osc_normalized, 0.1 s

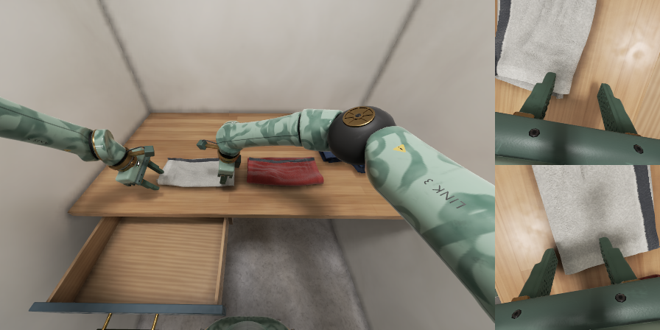R 575 90 858, 19 23 -95, 98 0 20, 54. L 541 322 868, 24 -27 -93, -97 1 -25, 54. Base. Head 0 46. Camera 167 0 1326, 70 0 -72, 0 -100 0

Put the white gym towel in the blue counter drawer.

[0.005, 0.001, -0.011, -0.010, 0.019, -0.013, 0.02, 0.059, -0.008, -0.018, 0.030, 0.037, 0.006, 0.02, 0.000, 0.000, 0.000, 0.000, 0.000]
